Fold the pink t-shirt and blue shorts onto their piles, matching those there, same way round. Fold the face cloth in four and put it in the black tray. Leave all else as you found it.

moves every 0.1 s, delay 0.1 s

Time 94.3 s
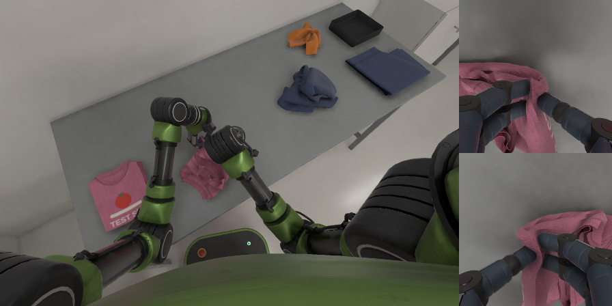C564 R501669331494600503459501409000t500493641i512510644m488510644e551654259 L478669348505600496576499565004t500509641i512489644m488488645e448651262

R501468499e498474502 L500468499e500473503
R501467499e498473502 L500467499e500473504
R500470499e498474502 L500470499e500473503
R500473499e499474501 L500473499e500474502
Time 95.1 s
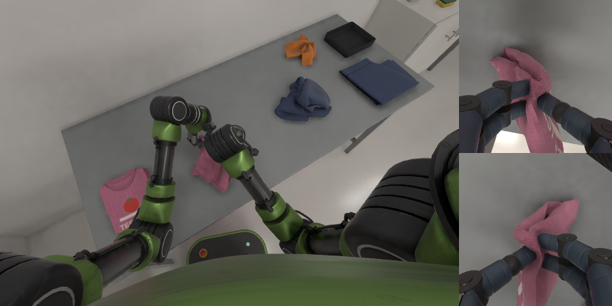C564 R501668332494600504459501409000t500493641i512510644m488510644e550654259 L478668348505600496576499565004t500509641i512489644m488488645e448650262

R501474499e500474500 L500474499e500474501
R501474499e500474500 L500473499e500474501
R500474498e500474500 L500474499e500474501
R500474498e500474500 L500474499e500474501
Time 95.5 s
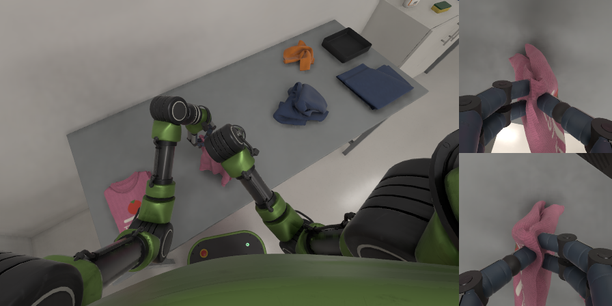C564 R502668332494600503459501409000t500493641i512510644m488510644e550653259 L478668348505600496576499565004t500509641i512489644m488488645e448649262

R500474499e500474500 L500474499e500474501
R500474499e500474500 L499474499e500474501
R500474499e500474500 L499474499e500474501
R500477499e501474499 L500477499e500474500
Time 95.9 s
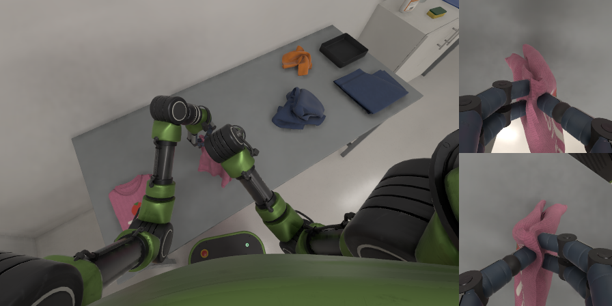C564 R502668332494600504459501409000t500493641i512510644m488510644e550654259 L478668348505600496576499565004t500509641i512489644m488488645e448650262

R500483499e502477498 L500483499e500477499
R501490499e502485498 L500490499e500485499
hold
hold
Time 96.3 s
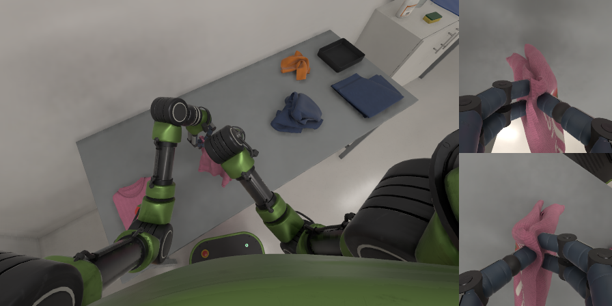C563 R502670332495600503459501409000t500493641i512510644m488510644e551654258 L478670348505600496576499565004t500509641i512489644m488488645e448651261

hold
hold
hold
R500499498
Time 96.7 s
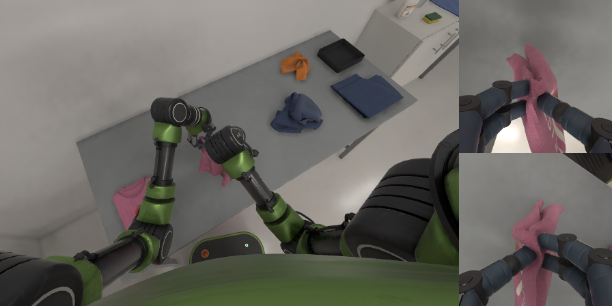C564 R502670332494600503459501409000t500493641i512510644m488510644e551654258 L477670348505600496576499565004t500509641i512489644m488488645e448651261

hold
hold
hold
hold
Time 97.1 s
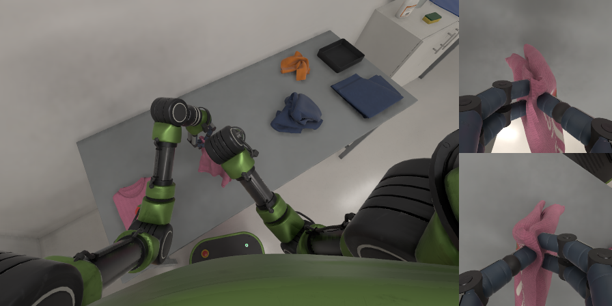C564 R502670331494600504459501409000t500493641i512510644m488510644e551654258 L477670348505600496576499565004t500509641i512489644m488488645e448651261

hold
R500499499
R497497499500499500500 L496497498500499500500
R492495499500497500500 L491495497500497500500
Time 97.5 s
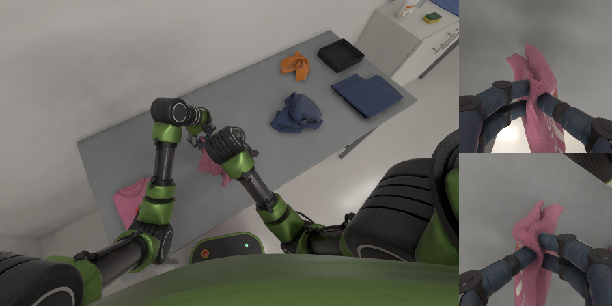C564 R502670331494600503459501409000t500493641i512510644m488510644e551654258 L477670348505600496576499565004t500509641i512489644m488488645e448651261

R486493500500495500500 L483493496500495500500
R482491500501494500500 L477491495500494500500
R477489501501493500500 L472489494500492500500
R474488501500492500500 L469488494500491500500
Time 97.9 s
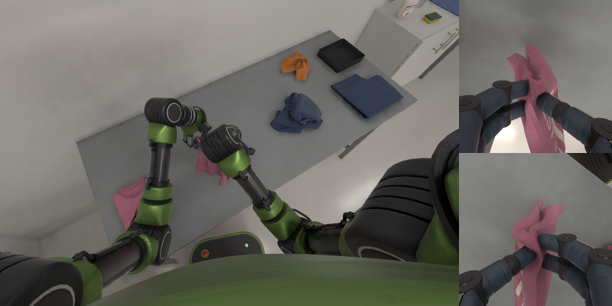C564 R498668332494600503463501407000t500493641i512510644m488510644e549654260 L473668347505600496573499569004t500509641i512489644m488488645e447651260

R472488501500491500500 L467488493500490500500
R472488502500490500500 L467489493500490500500
R471490502500490501500t500518490 L467490493500490500500
R471491502500490501500 L467491493500490500500
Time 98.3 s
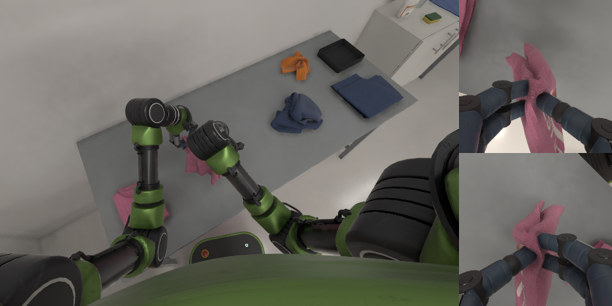C564 R488664333494600503473501404000t500493641i512510644m488510644e543653265 L462664345506600497564498576004t500509641i512489644m488488645e445651258

R470493502500490501500 L466493493500490500500
R470494503500489500500 L466494493500490501500
R470496503500489500500 L466496493500489501500
R469497504501489500500 L466497494500489501500
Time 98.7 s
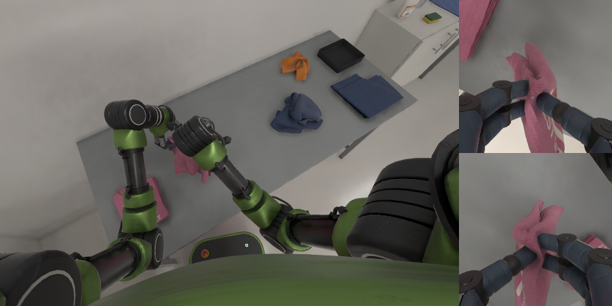C564 R478662334494600502485501401000t500493641i512510644m488510644e536652270 L450662343507600498555498584004t500509641i512489644m488488645e442652256

R468498505501489501500 L466497494500489500500
R468498506500488501500 L466498495500489500500
R467498507500488501500 L465498495500488500500
R467498507500488500500 L465498495500488501500m500518492
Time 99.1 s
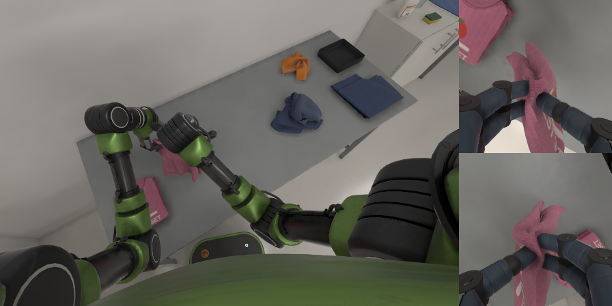C564 R467661336493600502498502400000t500493641i512510644m488510644e530650273 L438661341507600499543498590003t500509641i512489644m488488645e441652255

R466498507500488500500i500484493 L465498495500487501500
R466498507500487501500m500483492 L465498494500487501500
R466498507500487501500 L465498494500487500500i500517493
R466498506500487501500t500518490 L466498493500488500500
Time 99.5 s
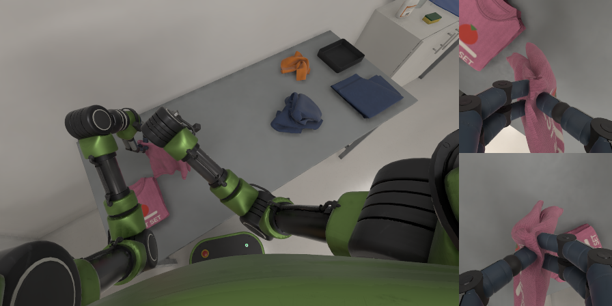C564 R454661339494600500515501401000t500493641i512509644m488510644e521646278 L425661340507600500527498596003t500509641i512489644m488488645e438652254

R466498506501488501500 L466498493500488500500
R466499505501488501500 L467498492500488501500
R467499503500488501500 L467498491500488501500
R467499502500488500500 L468499489500488501500
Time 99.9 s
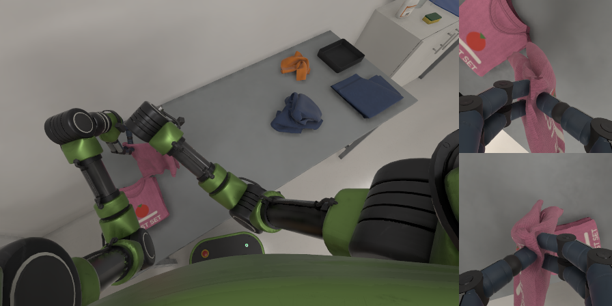C564 R443660341493600500528501404000t500493641i512509644m488510644e516643281 L414660338508600501515498599003t500509641i512489645m488488645e437652254

R467499501500489500500 L469499488500489501500
R467499500500489501500 L470499486500489501500
R468499498500489501500 L470499486500489500500
R468500497500489501500 L470500485500489500500
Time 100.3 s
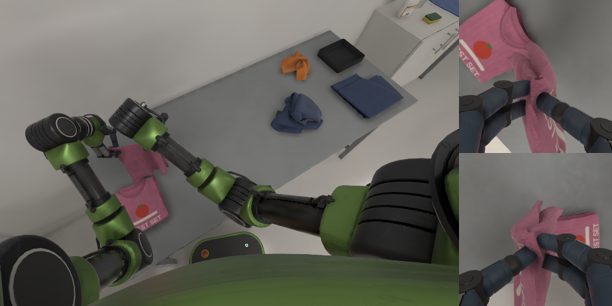C564 R431660342494600498541501409000t500494641i512509644m488510644e509638284 L403660334507600502502498600003t500509641i512489645m488488645e435652253

R467500496501489501500 L470500486500489500500
R467501496501489501500 L470500485499489501500
R467501495500490501500 L470500485499489501500
R467501494500490501500 L471501484500490501500
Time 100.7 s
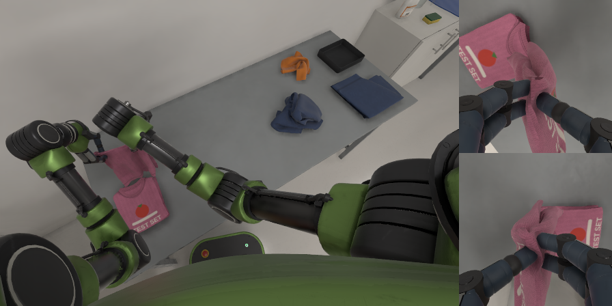C564 R419660341494600498552501415000t500494641i512509644m488510644e503634286 L392660330507600503488498599003t500508641i512489645m488488645e433652252

R469500493500491501500 L473501484500491500500
R472501493500491501500 L476501485500492500500
R478501494500493500500 L481500487500493500500
R483500495500495500500 L486499490500495501500
